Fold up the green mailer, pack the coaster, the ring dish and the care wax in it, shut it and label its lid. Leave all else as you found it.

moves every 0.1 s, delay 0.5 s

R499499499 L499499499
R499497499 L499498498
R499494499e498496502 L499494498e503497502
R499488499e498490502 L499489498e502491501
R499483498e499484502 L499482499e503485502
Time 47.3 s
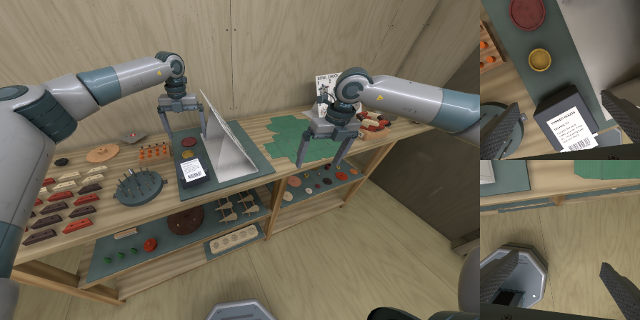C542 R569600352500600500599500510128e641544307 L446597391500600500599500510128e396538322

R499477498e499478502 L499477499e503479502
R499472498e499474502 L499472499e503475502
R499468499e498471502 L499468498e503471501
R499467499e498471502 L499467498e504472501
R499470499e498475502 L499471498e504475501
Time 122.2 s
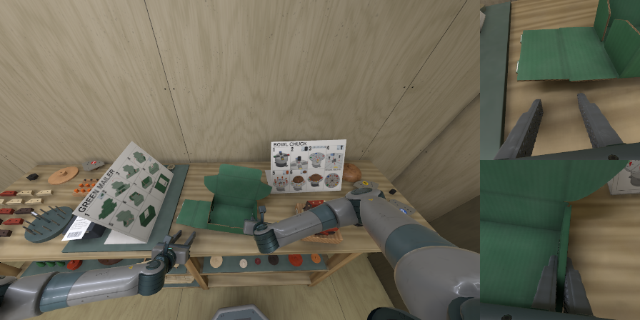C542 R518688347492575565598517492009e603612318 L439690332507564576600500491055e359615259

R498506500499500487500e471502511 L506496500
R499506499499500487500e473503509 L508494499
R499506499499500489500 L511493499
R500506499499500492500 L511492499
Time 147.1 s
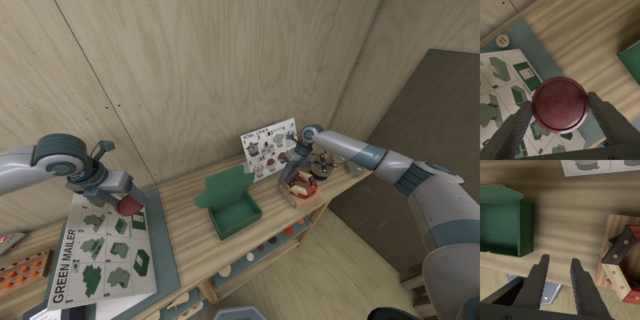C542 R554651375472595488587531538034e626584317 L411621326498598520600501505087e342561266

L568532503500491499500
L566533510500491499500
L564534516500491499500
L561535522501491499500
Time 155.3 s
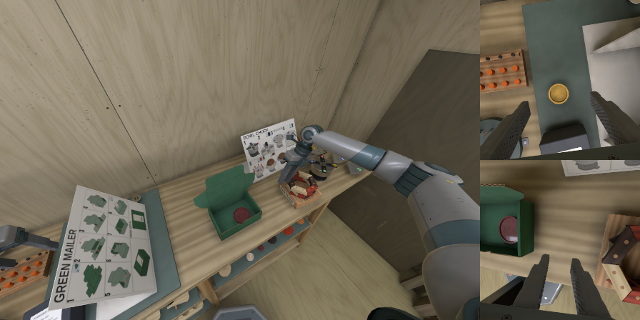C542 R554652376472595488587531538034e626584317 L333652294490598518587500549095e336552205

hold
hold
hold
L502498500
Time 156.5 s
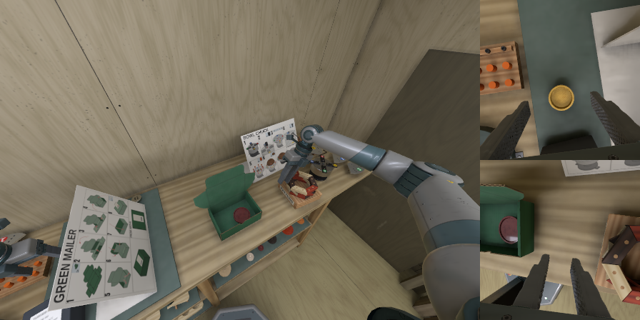C542 R554652375472595488587531538034e626584317 L332665293490598518587500549095e335553208

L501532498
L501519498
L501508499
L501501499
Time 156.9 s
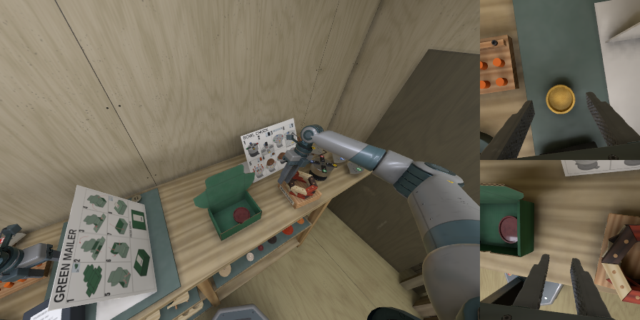C542 R554652376472595488587531538034e626584317 L332679293490598518587500549082e334558217

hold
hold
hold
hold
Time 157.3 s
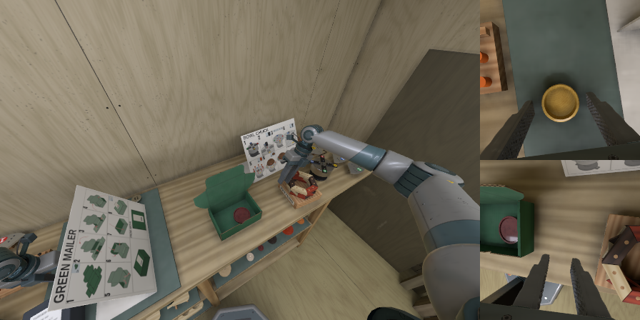C542 R554652375472595488587531538034e626584317 L332689293490598518587500549082e334561222

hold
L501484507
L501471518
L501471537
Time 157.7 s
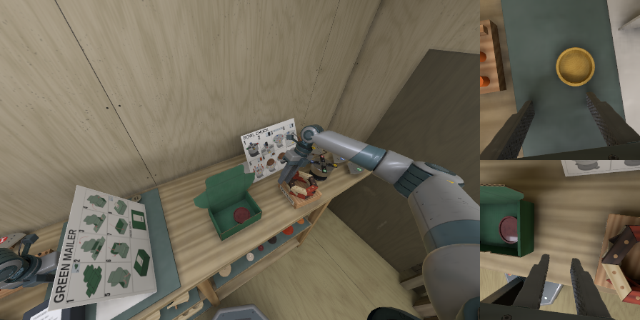C542 R554652375472595488587531538034e626584317 L332690293490598518587500549082e334561222

L502483549
L503498548
L502510536
L502519519
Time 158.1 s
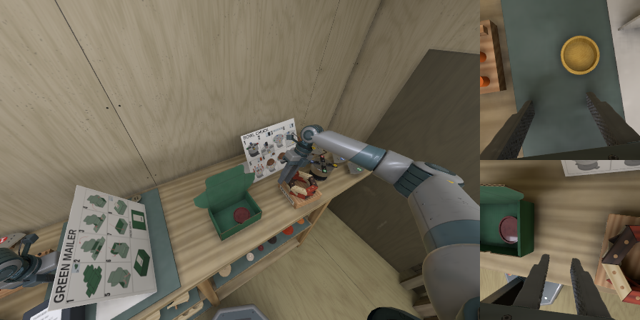C542 R554652375472595488587531538034e626584317 L332689293490598518587500549082e334561222

L501523507
L501517500
hold
hold
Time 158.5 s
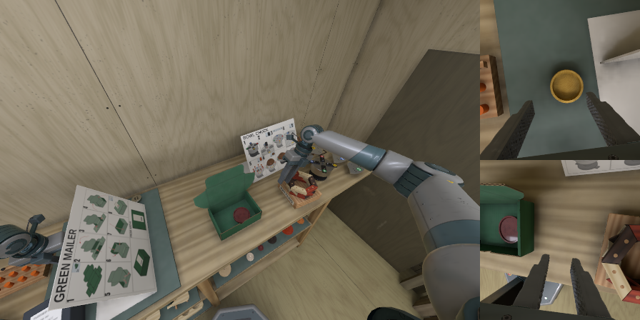C542 R554652376472595488587531538034e626584317 L332682308490598518587500549082e334563229

hold
hold
L501499499500500500467
hold
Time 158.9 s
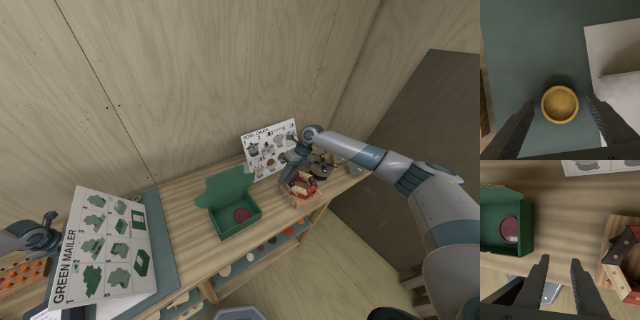C542 R554652375472595488587531538034e626584317 L333689313490598518587500549082e335567236

hold
hold
hold
hold
L501491499
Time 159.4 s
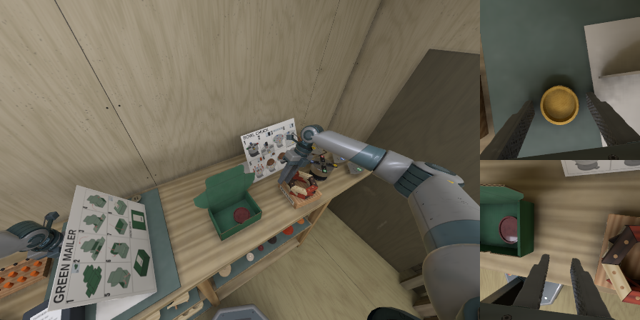C542 R554652375472595488587531538034e626584317 L333690313490598518587500549082e335568236

L501479499
L500461498
L499445497
L498434494
L497429489
L498428486e500483464
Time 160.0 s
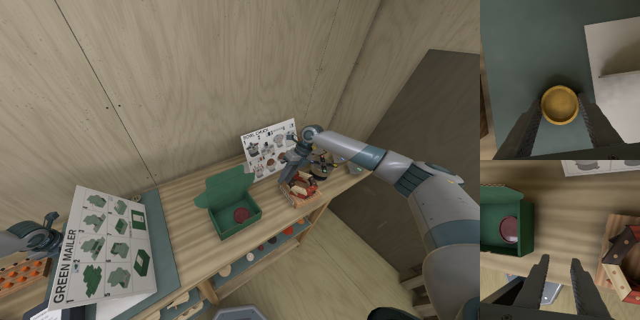C542 R554652375472595488587531538034e626584317 L333690313490598518587500549057e335568236

L501428487e502487467
L507428489e501491471
L513428491e501493478
L520430494e501496485
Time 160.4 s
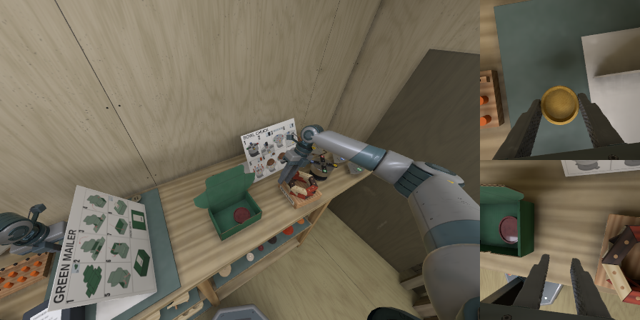C542 R554652375472595488587531538034e626584317 L332673312490598519587500549057e334561227

L528433497e500498495
L536438501e499500506
L546446506
L555458511
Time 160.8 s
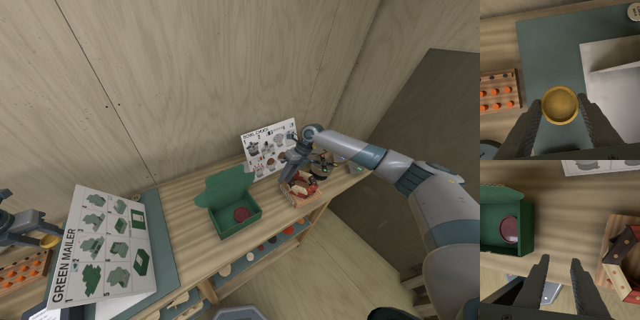C542 R554650375472595488587531538034e626583317 L333644308490598519587500549057e335553212

L563472516
L568485519
L570497520
L570506519
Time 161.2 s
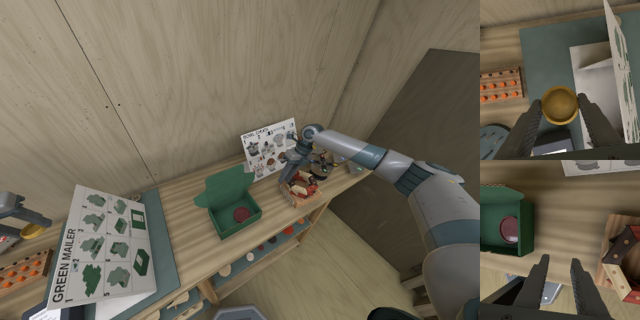C542 R554651376472595488587531538034e626584317 L340624307490598519587500549057e335553210

L569512519e504504566
L569516519e509505568
L568520518e515507572
L567523517e519510572
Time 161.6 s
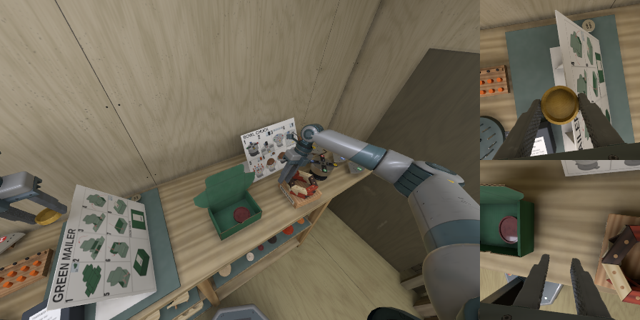C542 R554651376472595488587531538034e626584317 L363612313489598518587501549057e334554226

L567525515
L566526513
L566528511
L567529508
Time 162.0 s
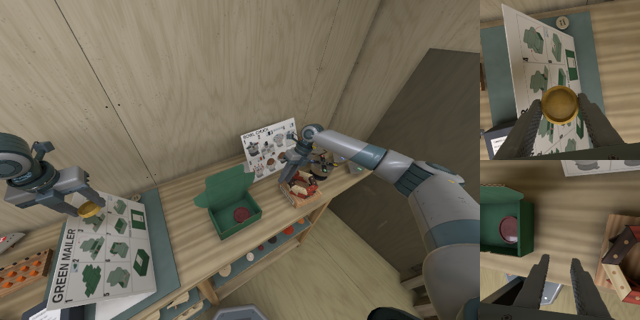C542 R554651375472595488587531538034e626584317 L384616319489598518587501549057e335555243

L567530506
L566530505e548524561
L565531505
L564531507
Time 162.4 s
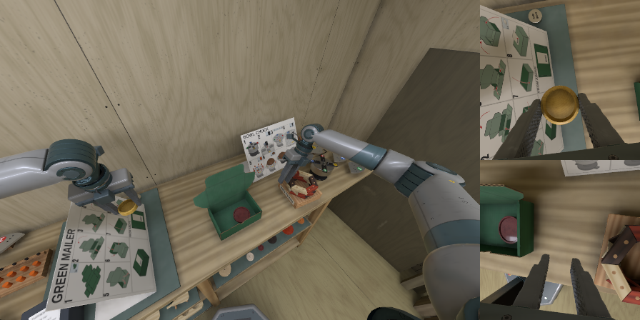C542 R553651375472595488587531538034e626583317 L407624325489598518587501549057e342559268

L563532510
L561533515
L558535522
L554535529e554524529
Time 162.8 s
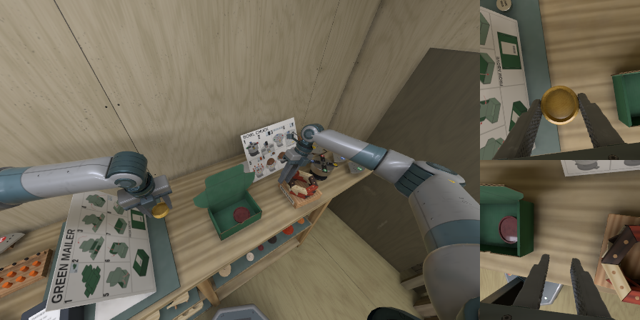C542 R553651375472595488587531538034e626583317 L431635328489598518587501549057e357568291

L550536534e552521524
L548535539e551519521
L546535541e551519517
L536528534
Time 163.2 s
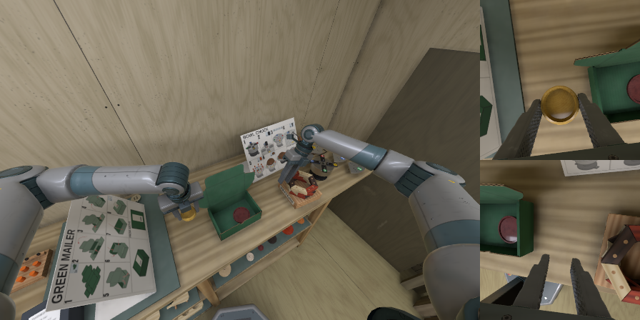C542 R553651375472595488587531538034e626583317 L453647331489598518587501549057e376578308

L521516521
hold
hold
hold
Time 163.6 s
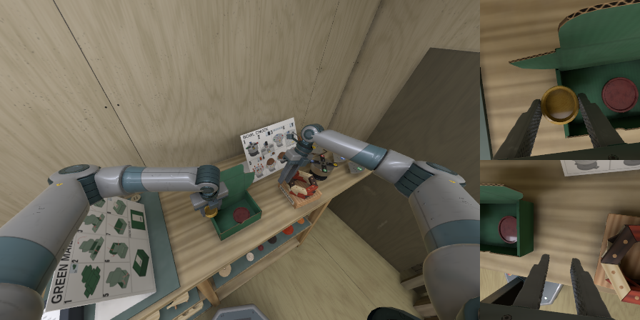C542 R553651375472595488587531538034e626583316 L473662344489598517587501549057e400588319

hold
hold
hold
L498499499
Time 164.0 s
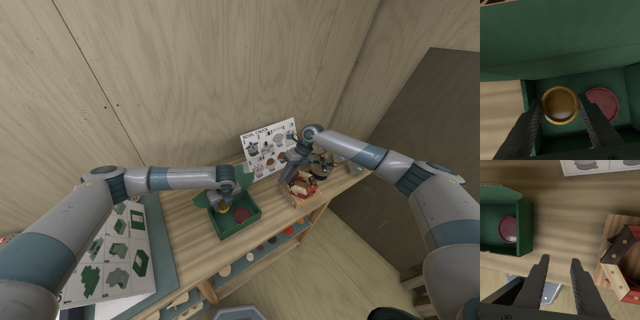C542 R553651375472595488587531538034e625583316 L481668351489598518587501549057e406590320

hold
hold
hold
L499499499
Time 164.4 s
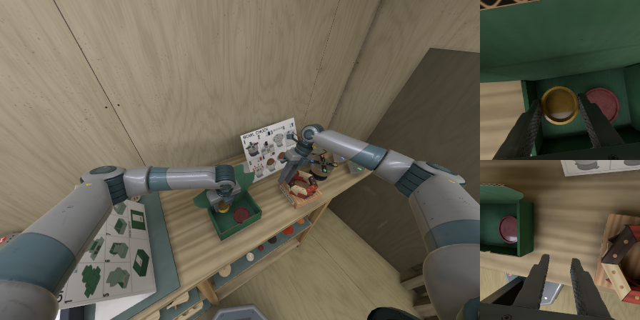C542 R553651375472595488587531538034e626584316 L481668352490598518587500549057e406590320

hold
L499501499
L498514501
L496529502500499500500
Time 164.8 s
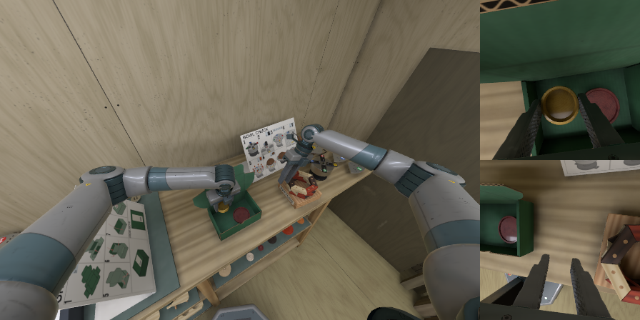C542 R553651375472595488587531538034e626584316 L481668352490598518587500549057e405590320

L496540503
L496542503
L496537503e505517494
L497531502
L498524502
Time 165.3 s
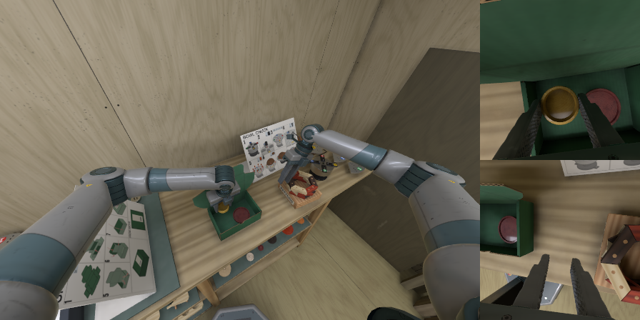C542 R553651375472595488587531538034e626584316 L480670352490598518587500549057e405591320

L498520500
L498512500
hold
hold
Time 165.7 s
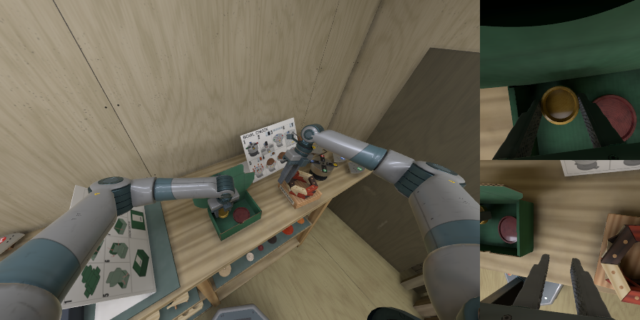C542 R553651375472595488587531538034e626583316 L479685354489598518587500550057e407599317

hold
hold
hold
hold
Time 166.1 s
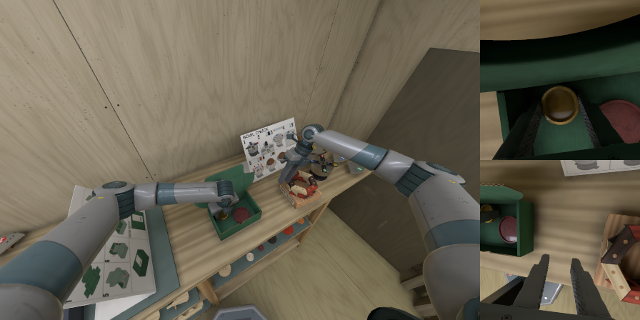C542 R553651375472595488587531538034e626583316 L479691354489598518587500550057e408602316

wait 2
L499500498500500500510
L499500498500500500508
hold
L500499499
L501485498
L502461495e495481508
L502440493e491470511
L500430490e489464512
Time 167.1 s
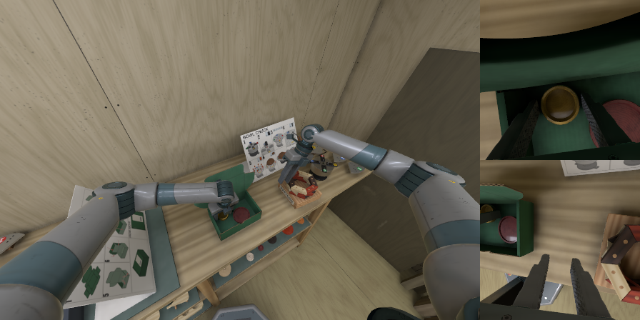C542 R553651375472595488587531538034e626583316 L479692354489598518587500550065e408602315

L491436481499500500500e482467507
L477447469498500499500
L461462459497500499500
L450471456497500498500
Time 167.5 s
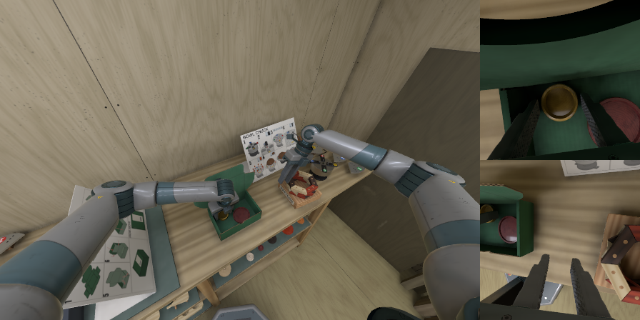C542 R553651375472595488587531538034e626583316 L479687353489598518587500550065e407600316

L441479458497500499500
L436484463497500499500e437484464
L433489473496500499500e438482459
L430493485496500499500e439480454
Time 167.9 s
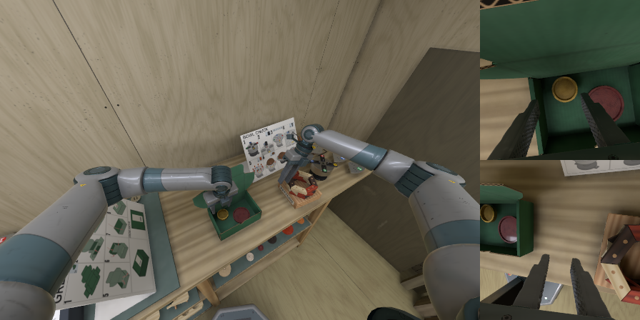C542 R553651375472595488587531538034e625583316 L477665348490598518587500550065e401589319

L430496500496499498500e446481453
L431498515496500498500
L433499527
L436500535497500499500
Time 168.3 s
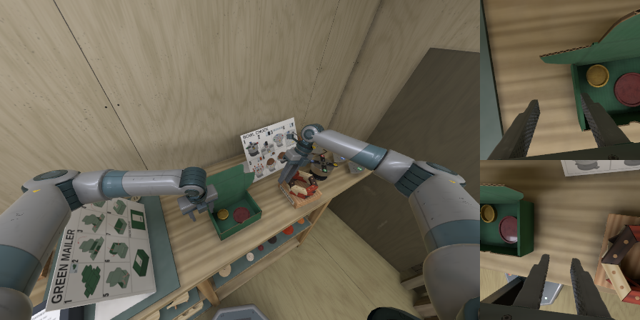C542 R553651375472595488587531538034e626583317 L456656333492599515587499549065e375582305

L438501539
L440502541498500499500
L441504542498500499500
L442505542498500499500e500495502
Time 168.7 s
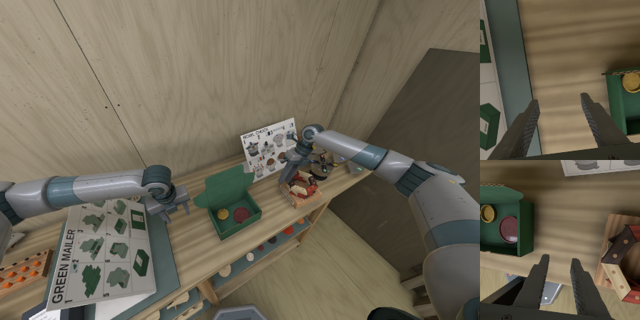C542 R553651375472595488587531538034e626584317 L435655333494599511587500549065e361578293

L442506542e504495508
L442507542499500500500e507498511
L441509540499500500500
L439511537499500499500
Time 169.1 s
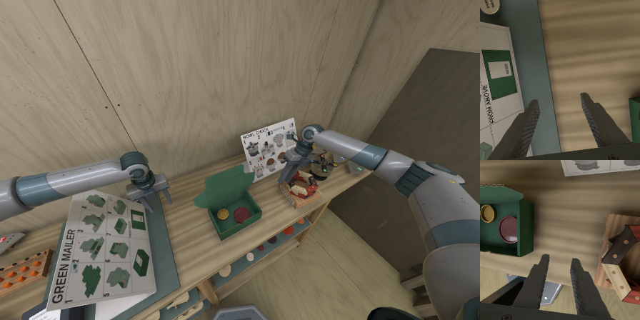C542 R553651375472595488587531538034e626584317 L410655348496600507587500549065e353573284

L438514533499500499500
L436516529499500500500
L447514520
L469509510
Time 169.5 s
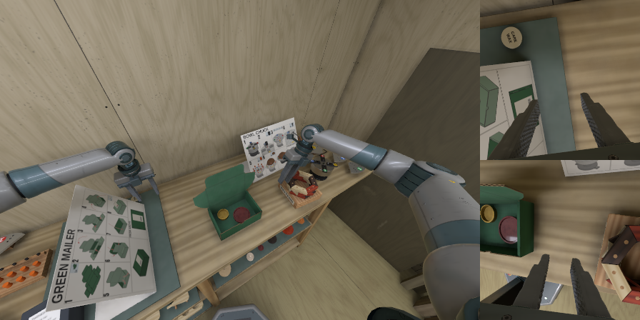C542 R553651375472595488587531538034e626583317 L392657361498600504587500549065e353572285

L489503503
L499500500
hold
hold
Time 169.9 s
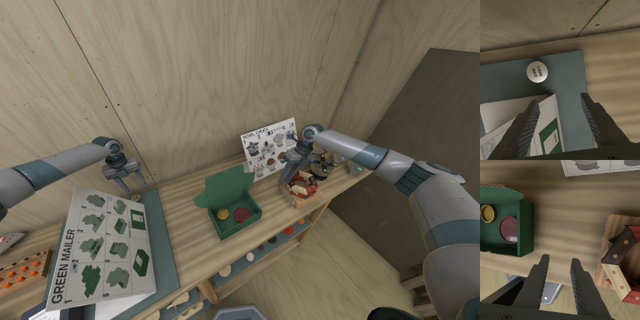C542 R553651375472595488587531538034e626583316 L370662374500600502587499549065e358574290

L495521499500500500508
L489542499
L486554498e522529515
L489551498e522526514
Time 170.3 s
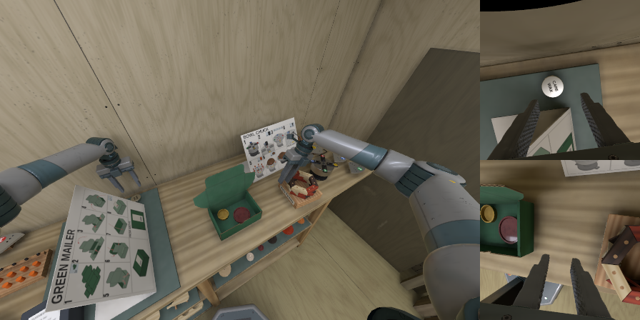C542 R554651375472595488587531538034e626583316 L362665377499600502587500549065e360576292

L494542498
L498533498
L501520499
hold
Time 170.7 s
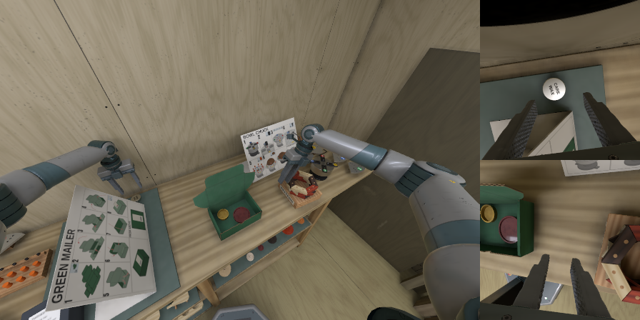C542 R553651375472595488587531538034e626583317 L360671377499600502587500549073e362579293

L501501499
hold
hold
hold
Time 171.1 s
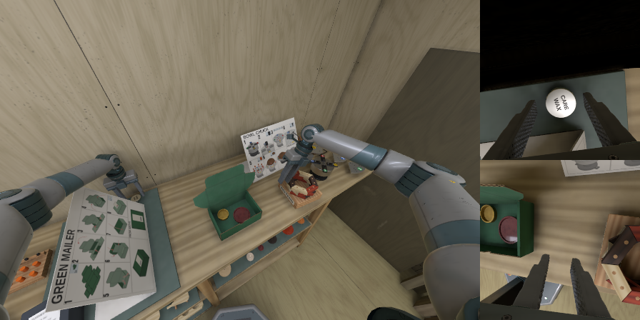C542 R554651375472595488587531538034e626583316 L358687377500600501587500549073e368587296

hold
L502498499
hold
hold
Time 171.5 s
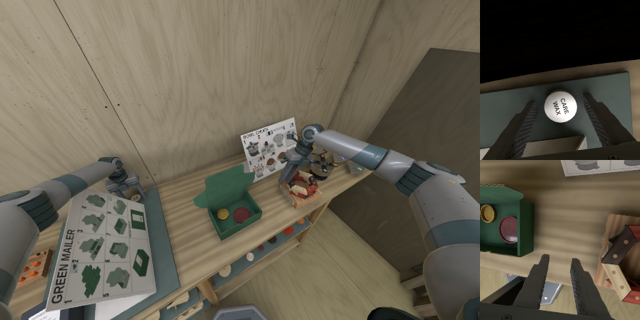C542 R554651375472595488587531538034e626583316 L358690377499600502587500549073e369589297

hold
L501498498500500500467
hold
L500498499
hold
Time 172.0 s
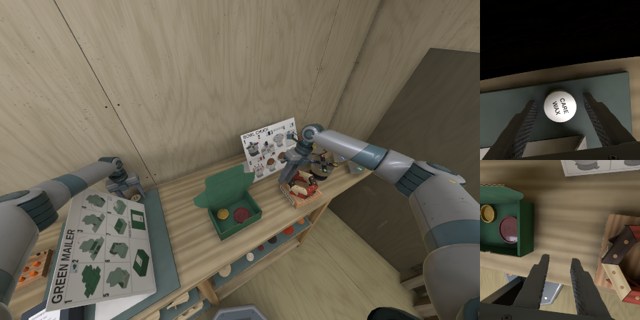C542 R553651375472595488587531538034e626583316 L358690377499600502587500549073e369589297

L501496499
L501485498
L501472498500500500504
L506456500
L514446501
